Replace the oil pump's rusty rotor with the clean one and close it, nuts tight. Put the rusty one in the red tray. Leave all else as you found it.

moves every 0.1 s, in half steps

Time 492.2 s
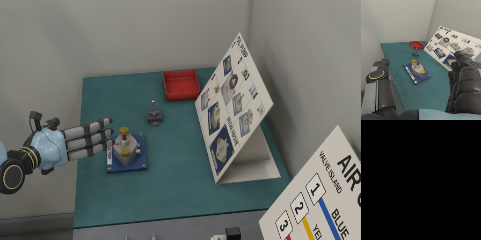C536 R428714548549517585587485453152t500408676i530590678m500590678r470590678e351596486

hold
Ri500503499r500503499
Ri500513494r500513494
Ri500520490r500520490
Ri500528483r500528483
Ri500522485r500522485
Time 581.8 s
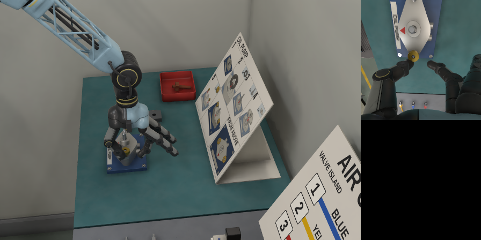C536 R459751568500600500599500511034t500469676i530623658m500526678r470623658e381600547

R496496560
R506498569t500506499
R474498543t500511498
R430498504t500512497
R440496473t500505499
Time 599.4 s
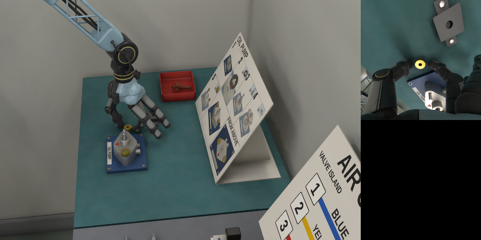C536 R451762619500600501592500460032t500471676i530624657m500526678r470624657e382609581

Rt500505500m500495500
Rt500505500m500495500
Rt500505500
Rt500500501m500499500
Rt500502499i500499501m500495498r500499501
Rt500505498i500496504m500491497r500493505
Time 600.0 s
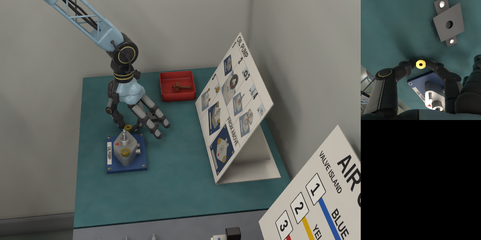C536 R451762619500600501592500460023t500475676i530624657m500522678r470624657e382609581

R500500500t500507497i500493506m500488496r500493506
R500488500i500492506r500492506
R500472500t500507498i500492506r500492506
R501448497i500492506r500492506
R500436493498498501500i500492505r500492505
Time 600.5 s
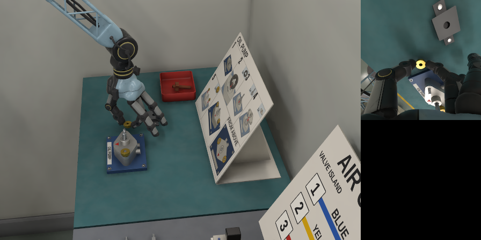C536 R451757619500600501592500460021t500476675i530614665m500521678r470612666e380606580

R500434484498492501500i500492505r500492505
R499444475500486500500i500492505r500492505
R501460469500476500500i500492505r500492505
R500474465501468502500i500492505r500492504
R499484463501464502500i500491504r500494503
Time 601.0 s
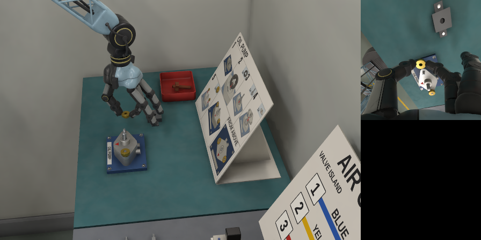C536 R451745613500600500597500475021t500476676i530602673m500521678r470600674e375599573

R498488457501464502500
R500492456500466500500i500496502r500496502
R500494456500468500500e503492459
R498498464499470503500
R498502473499476503500
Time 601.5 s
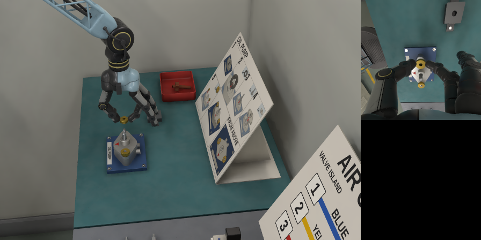C536 R451743602500600500600500505021t500476676i530595676m500521678r470595676e375597563

R501512486500486500500
R501518490
R499514494
R499506498
hold
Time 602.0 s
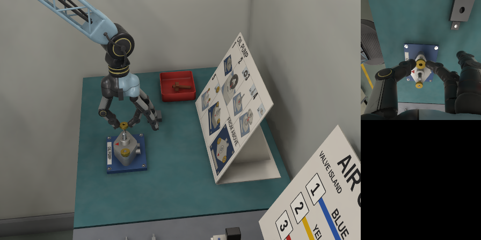C536 R451746599500600500599500511021t500476676i530595676m500521678r470595676e377598562

hold
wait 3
R500502500
R499506503
R500510504
R499512503
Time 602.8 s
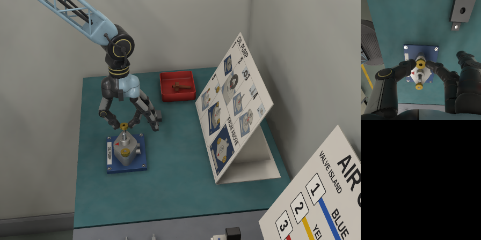C536 R451747600500600500599500511021t500476676i530595676m500521678r470595676e377598562

R500512500
R500512500
R500512500
R500512500
R500510500
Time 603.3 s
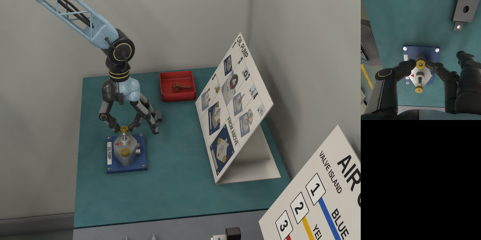C536 R450750600500600500599500511021t500476676i530595676m500521677r470595676e379600563

hold
R500498500
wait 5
Rt500505498m500493498
Rt500501500m500498500
Rt500499500m500501500
hold
Rt500499500m500501500
Rt500499500m500501500
Rt500497500m500503500
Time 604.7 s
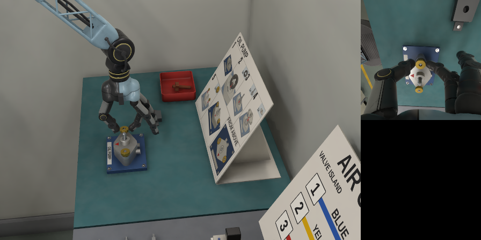C536 R451750600500600500599500511026t500474676i530595676m500523678r470595676e379600563

Rt500497500
Ri500504498r500504498
R500500500i500516491m500502500r500516491
R499502505i500517491r500519489
R497504523i500516490r500519488
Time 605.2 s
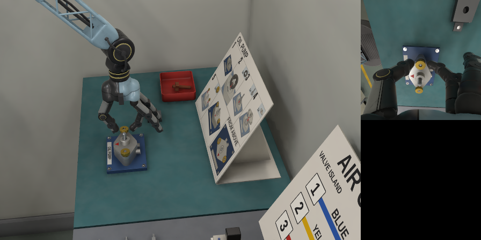C536 R450750601500600500599500511031t500471676i530611668m500526678r470610668e379600563

R490504534500498500500i500514490r500515489
R473502525i500510492r500511491
R466498501i500509493
R485496474r500504497
R506498455i500503497
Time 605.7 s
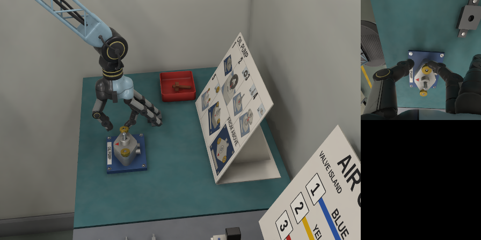C536 R446750603500600500599500512035t500471676i530623658m500529679r470625657e377598565

R502498441
R499498438
R539498468500502500500m500489498
R572502504m500489498
R550504531m500497500
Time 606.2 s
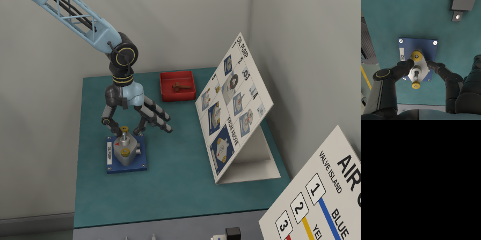C536 R455751595499600500599500511031t500470676i530624657m500525678r470625657e380600560

R505502544m500501500
R500498563t500503499
R503502565t500507498
R465502535t500511497
R428498496t500512497
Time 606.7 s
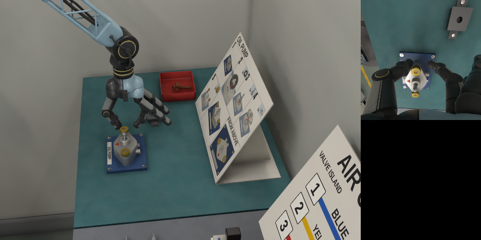C536 R450751605499600500599501512032t500471675i530624657m500526678r470625657e380602566

R450494469t500504499
R493498456t500500501
R502502441t500498501
R500498440m500494499
R537496469m500490498
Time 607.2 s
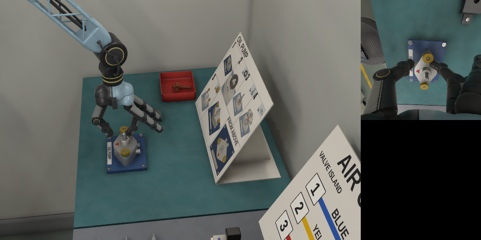C536 R447750594500600500599499512034t500472676i530624657m500530679r470625657e376597561

R572502504m500490498
R549504529m500498500
R506502543m500501500e510512517
R501498564
R503504565t500506499
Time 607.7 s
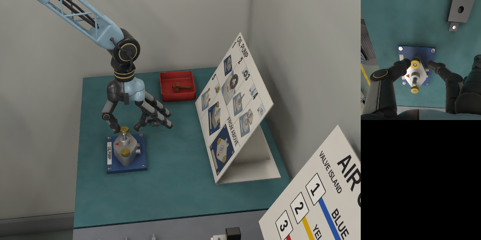C536 R455750603499600500599501512041t500462677i530624657m500526678r470625657e381602563

R465502535t500511498
R429498493t500511498
R450494469t500504499
R493498456t500500499
R501500442t500498500
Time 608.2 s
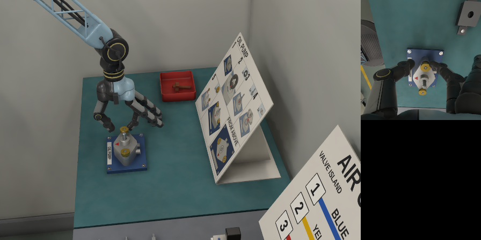C536 R447751600500600500599499512037t500473675i530624657m500533679r470625657e377598564

R499498438m500495499
R538496466m500489499
R574502503m500489498
R552504530m500497500
R506502545m500501500
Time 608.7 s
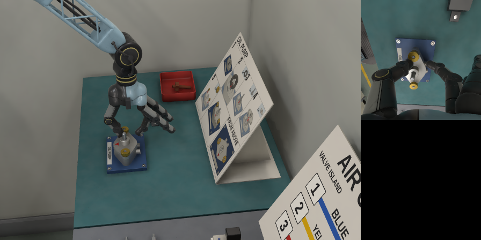C536 R455750596499600500599501512034t500467676i530624657m500525678r470625657e381601561

R498498564
R502504566t500507499
R465504535t500511498
R428500496t500511498
R450494469t500504499
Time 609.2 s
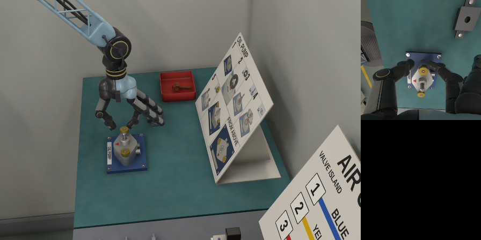C536 R446750604500600500599500512030t500473675i530624657m500526678r470625657e378600566

R493496456t500500501
R502500441t500498501
R499498438m500494499
R539498468t500499500m500490498
R572502504m500490498e541536495
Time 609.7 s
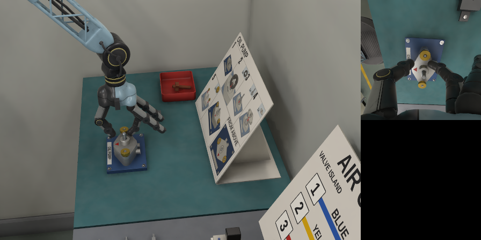C536 R451750594500600501599500511032t500471676i530624657m500527678r470625657e377598560

R550504531m500498500
R506502545
R500498563t500503499m500502500
R503502565t500507498
R465502532t500511498m500501500
